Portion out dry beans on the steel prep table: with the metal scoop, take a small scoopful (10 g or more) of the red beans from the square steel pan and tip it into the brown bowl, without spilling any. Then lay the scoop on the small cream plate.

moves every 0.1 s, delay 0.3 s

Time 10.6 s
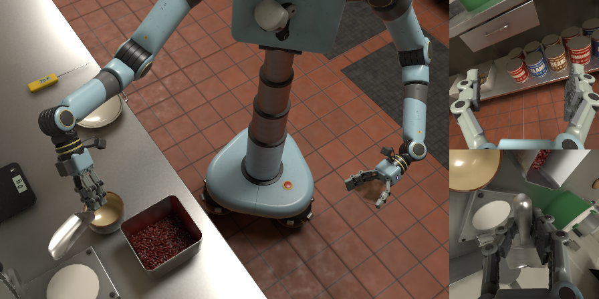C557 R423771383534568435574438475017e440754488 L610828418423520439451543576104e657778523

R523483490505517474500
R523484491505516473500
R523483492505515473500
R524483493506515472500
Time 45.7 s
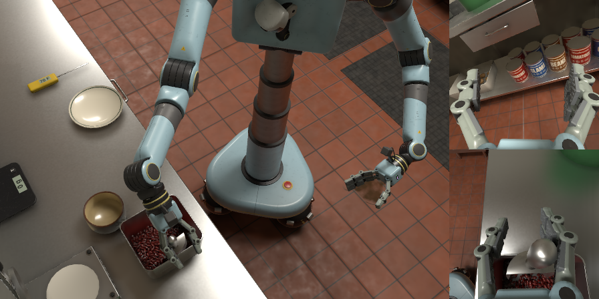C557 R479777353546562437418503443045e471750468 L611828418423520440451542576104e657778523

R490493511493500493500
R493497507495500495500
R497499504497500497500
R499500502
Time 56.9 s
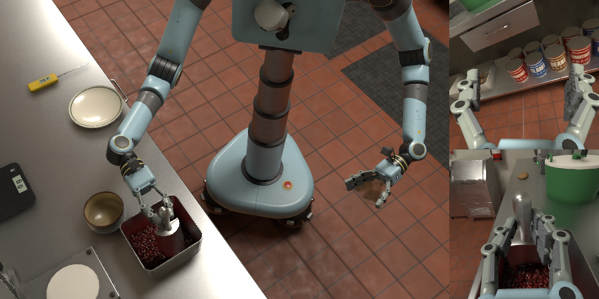C557 R466774375557510418418500443020e458775498 L611828418423520439451543576104e657778523

hold
hold
hold
hold
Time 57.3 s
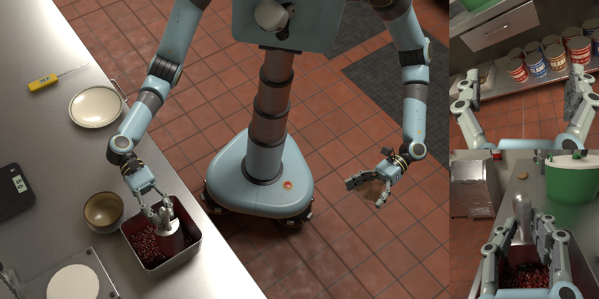C557 R466774375557510418418500443020e458775498 L611828418423520439451543576104e657778523

hold
hold
hold
hold
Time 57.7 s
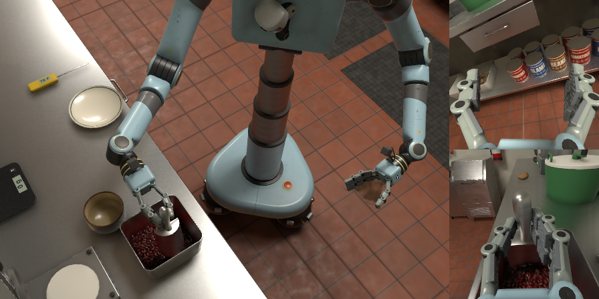C557 R466774375557510418418500443020e458775498 L611828418423520439451543576104e657778523

hold
hold
hold
hold
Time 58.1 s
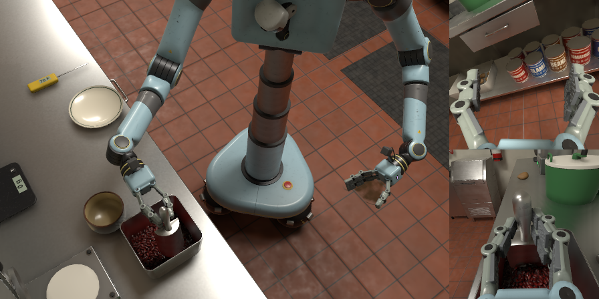C557 R466774375557510418418500443020e458775498 L611828418423520439451543576104e657778523

hold
hold
hold
hold
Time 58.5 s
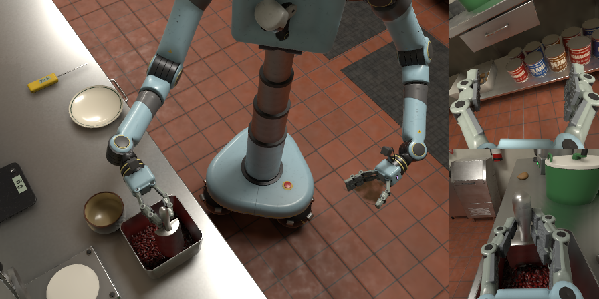C557 R466774375557510418418500443020e458775498 L611828418423520439451543576104e657778523

hold
hold
hold
hold
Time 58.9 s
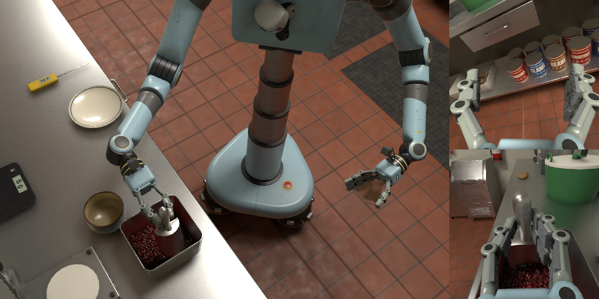C557 R466774375557510418418500443020e458775498 L611828418423520439451543576104e657778523

hold
hold
hold
hold
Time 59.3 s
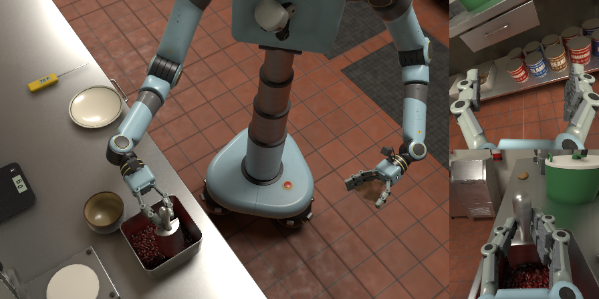C557 R466774375557510418418500443020e458775498 L611828418423520439451543576104e657778523

hold
hold
hold
hold
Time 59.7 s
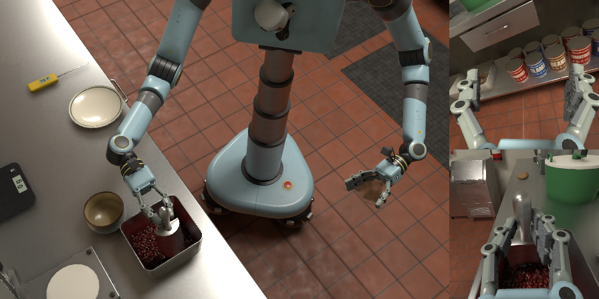C557 R466774375557510418418500443020e458775498 L611828418423520439451543576104e657778523

hold
hold
hold
hold
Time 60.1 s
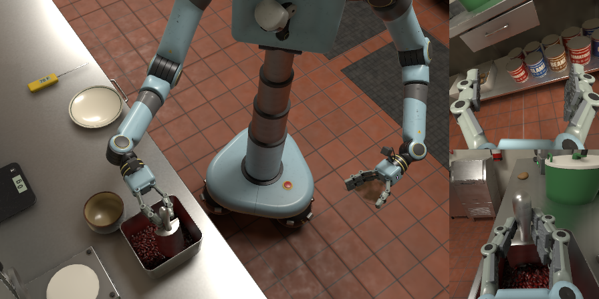C557 R466774375557510418418500443020e458775498 L611828418423520439451543576104e657778523

hold
hold
hold
hold
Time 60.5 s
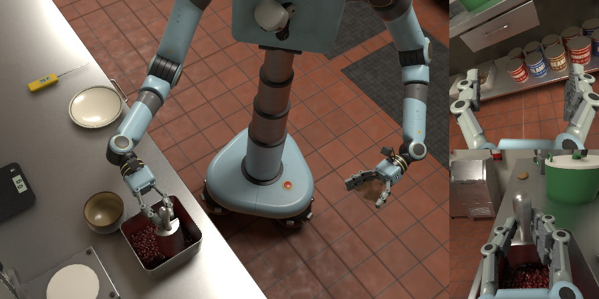C557 R466774375557510418418500443020e458775498 L611828418423520439451543576104e657778523

hold
hold
hold
hold
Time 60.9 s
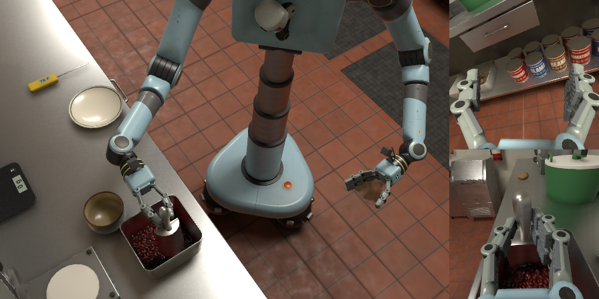C557 R466774375557510418418500443020e458775498 L611828418423520439451543576104e657778523

hold
hold
hold
hold
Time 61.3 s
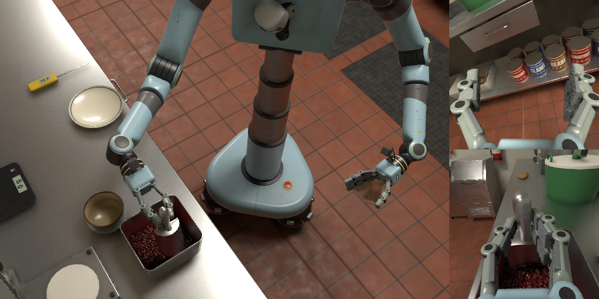C557 R466774375557510418418500443020e458775498 L611828418423520439451543576104e657778523

hold
hold
hold
hold
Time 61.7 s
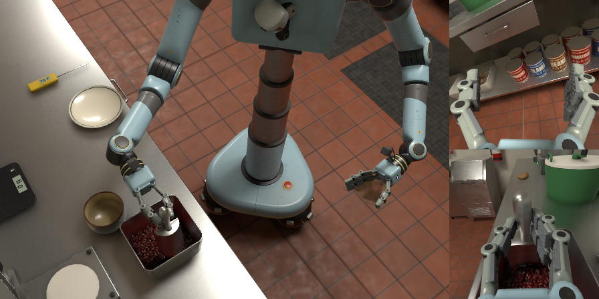C557 R466774375557510418418500443020e458775498 L611828418423520439451543576104e657778523

hold
hold
hold
hold
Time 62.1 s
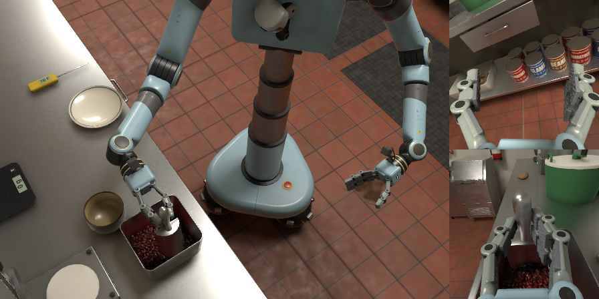C557 R466774375557510418418500443020e458775498 L611828418423520439451543576104e657778523

hold
R499500502
R497499504
R494499510
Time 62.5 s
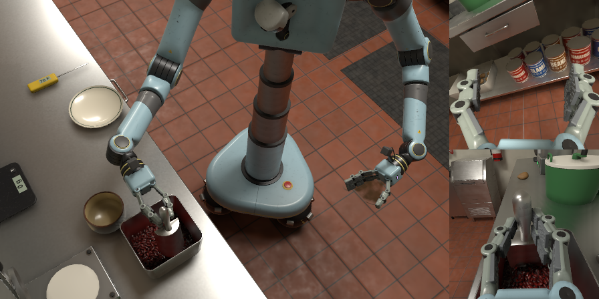C557 R466774375557510418418500443020e458775498 L611828418423520439451543576104e657778523

R490500515499500500500
R488501518
R487500519
R487500520
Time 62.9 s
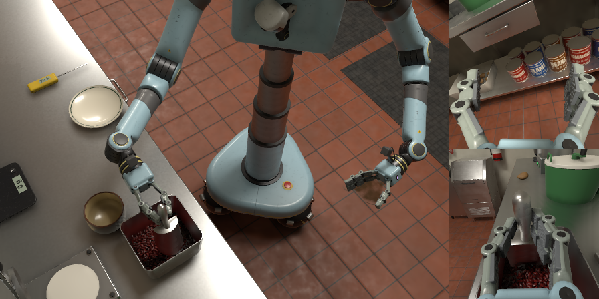C557 R463773379556510418418500443020e456776501 L611828418423520439451542576104e657778523

R489499517501500501500
R497496505505499504500
R507492491510499507500
R516492485511497512500
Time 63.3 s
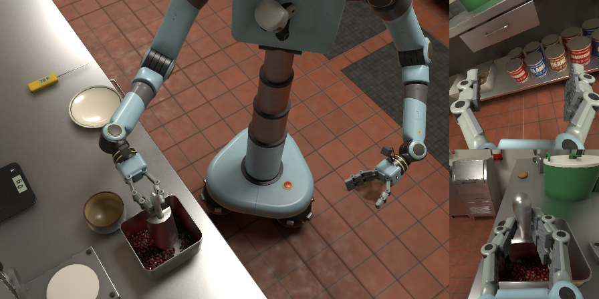C557 R458773386556510418418500443020e451777509 L610828418423520440451543576104e657778523

R520495488509495515500
R521497492507493516500
R521497494507492516500
R521497494508492516500
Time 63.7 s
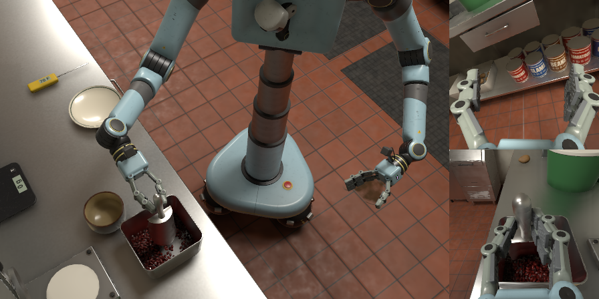C557 R464771382556532424421494439020e453774501 L611828418423520439451542576104e657778523

R521496493508492517500
R521495493508493517500
R521494494507493516500
R521493495508492516500
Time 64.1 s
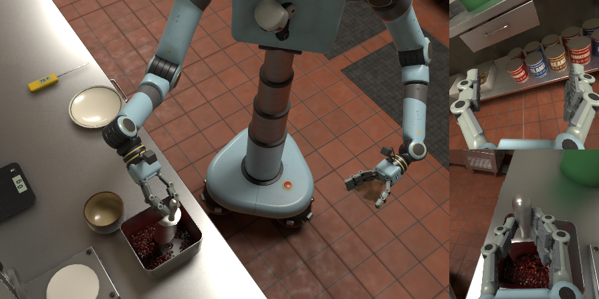C557 R472770379555551433429485431020e460770490 L610828418423520439451543576104e657778523

R520493496508492516500
R519492496508492517500
R518493497507493517500
R517493498507493516500
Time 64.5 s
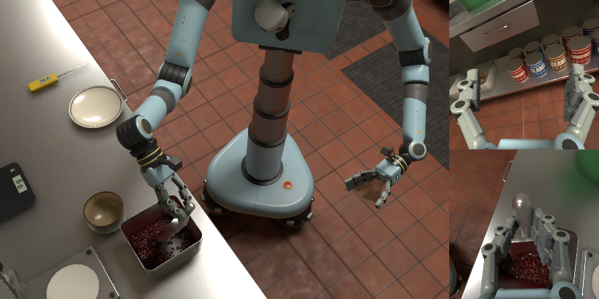C557 R480767377547569445441479422020e469763478 L610828418423520439451543576104e657778523

R516494500508493516500
R514497501508492517500
R512499502508492517500
R511499503508492516500
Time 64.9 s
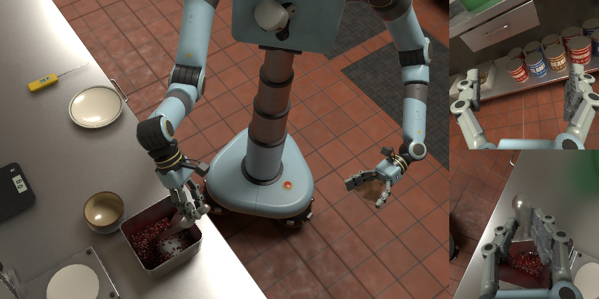C557 R487764376534584458455475414020e480755469 L611828418423520439451543576104e657778523

R509497503507493515500
R505497503505496510500
R502498501502499505500
R499500501500500501500
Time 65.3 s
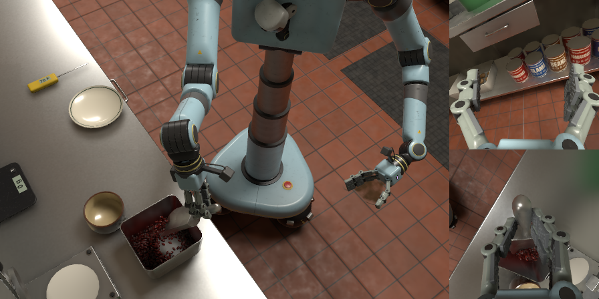C557 R491764377518594471470477407020e489747464 L611828418423520439451542576104e657778523

hold
hold
hold
hold
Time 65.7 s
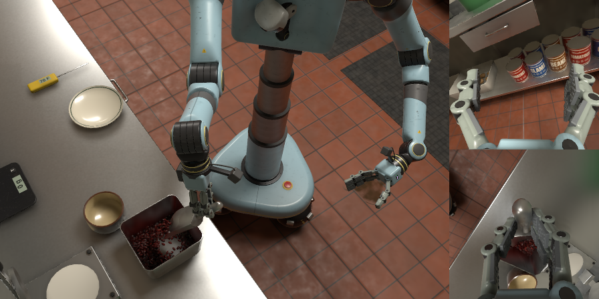C557 R491763377514595473472477407020e490746463 L610828418423520439451542576104e657778523

hold
hold
hold
R498499497499503498500
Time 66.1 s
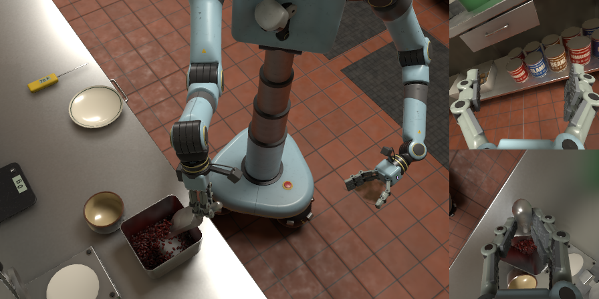C557 R491763377514595473472477407020e490746463 L611828418423520439451542576104e657778523

R495499494498506495500
R492498491498509491500
R490498489497511489500
R488498488496513488500
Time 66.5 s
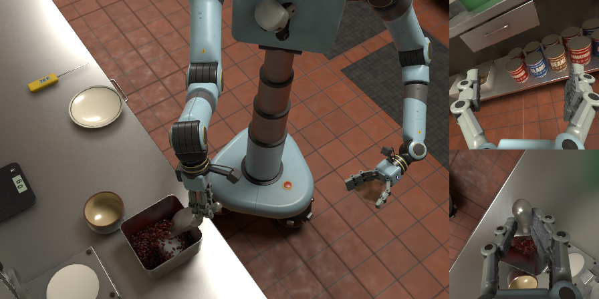C557 R491763376516594471467477408020e489746463 L611828418423520439451542576104e657778523

R487499488496514488500
R486500490496514488500
R485501491496513488500
R486505492496513487500
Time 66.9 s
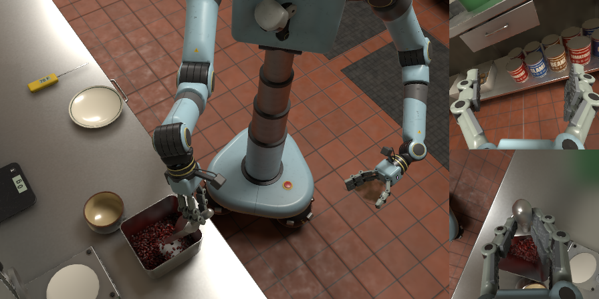C557 R486762371526589463449480416020e482746463 L611828418423520439451542576104e657778523

R485508493496513487500
R485511494496513488500
R485511495496513488500
R485512496497513488500
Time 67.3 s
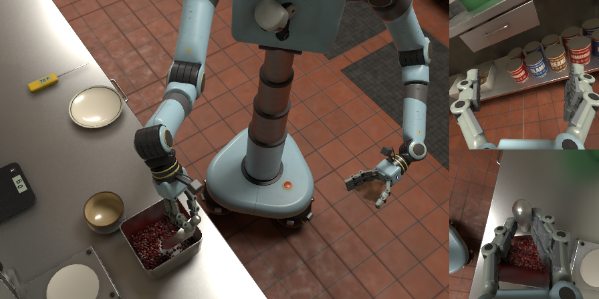C557 R480764367534582453431487428020e476749466 L611828418423520439451542576104e657778523

R485511497497513489500
R487509499497510491500
R491507502498507494500
R495503502499504497500
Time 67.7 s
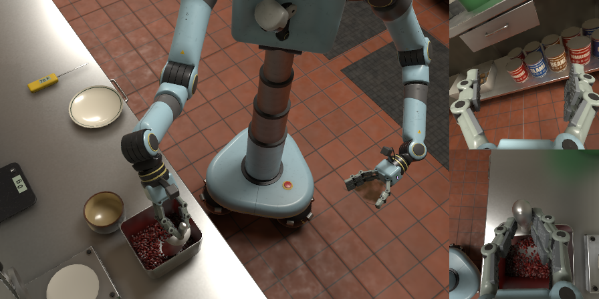C557 R474768365537573443418497442020e470754471 L611828418423520439451542576104e657778523

R498502501500501499517
R500501500500500500500
hold
hold
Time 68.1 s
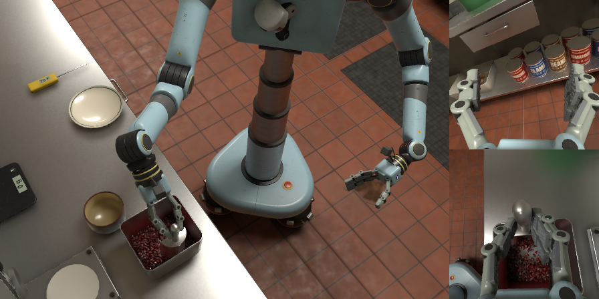C557 R472770366538570439415501448022e469757473 L611828418423520439451543576104e657778523

hold
hold
R500500500
hold
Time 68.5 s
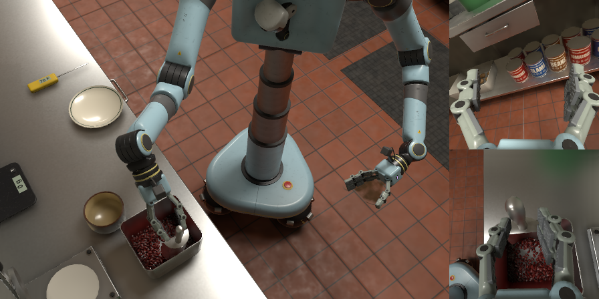C557 R472770366537570439415501448037e469757473 L611828418423520439451543576104e657778523

hold
hold
hold
hold
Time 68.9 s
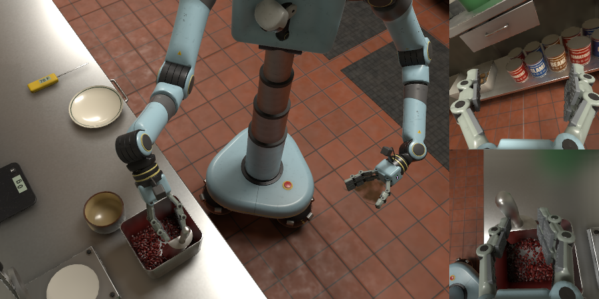C557 R472770366537570439415501448037e469757473 L611828418423520439451542576104e657778523

hold
hold
hold
hold
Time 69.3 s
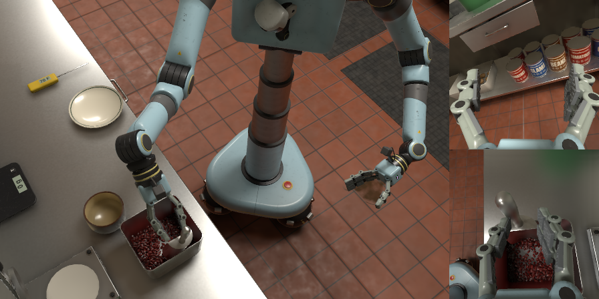C557 R472770366537570439415501448037e469757473 L611828418423520439451542576104e657778523

hold
hold
hold
hold
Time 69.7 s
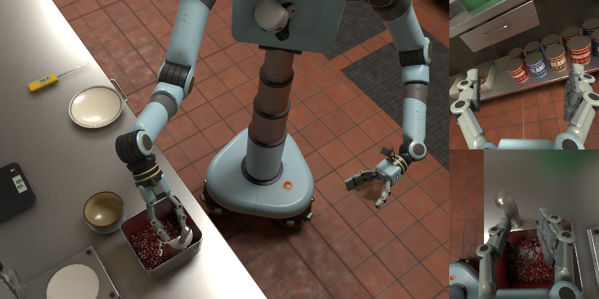C557 R472770366537570439415501448037e469757473 L611828418423520439451542576104e657778523

hold
hold
hold
hold
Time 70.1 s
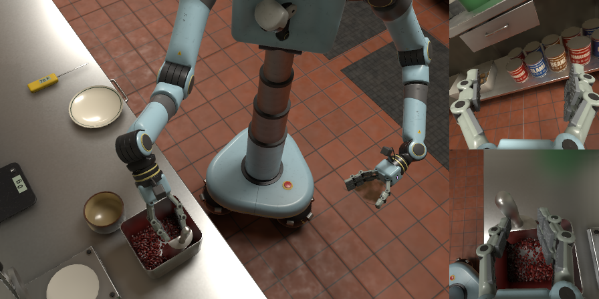C557 R472770366537570439415501448037e469757473 L611828418423520439451543576104e657778523

hold
hold
hold
hold
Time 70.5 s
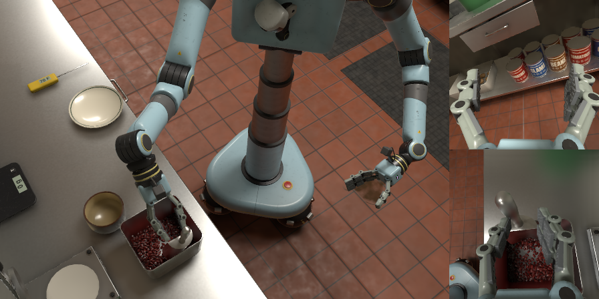C557 R472770366537570439415501448037e469757473 L611828418423520439451542576104e657778523

hold
hold
hold
hold
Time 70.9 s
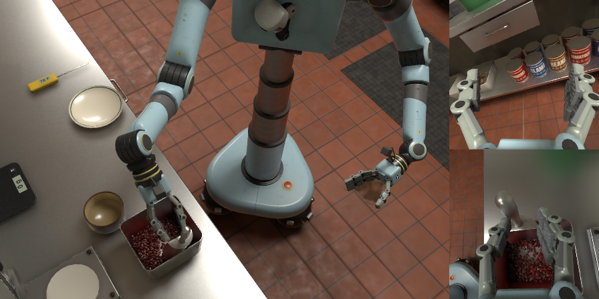C557 R472770366537570439415501448037e469757473 L611828418423520439451543576104e657778523

hold
hold
hold
hold
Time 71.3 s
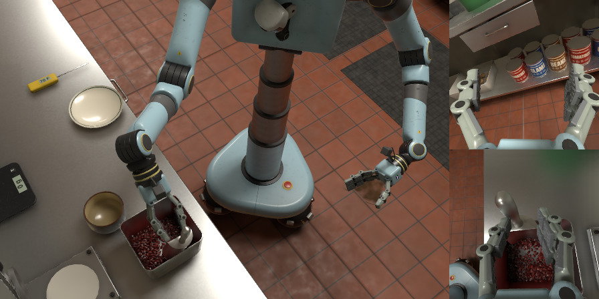C557 R472770366537570439415501448037e469757473 L611828418423520439451542576104e657778523

hold
hold
hold
hold
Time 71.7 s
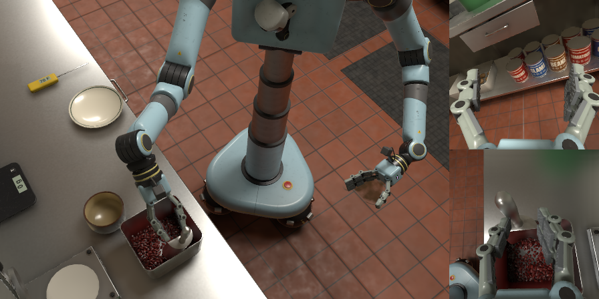C557 R472770366537570439415501448037e469757473 L611828418423520439451542576104e657778523

hold
hold
hold
hold
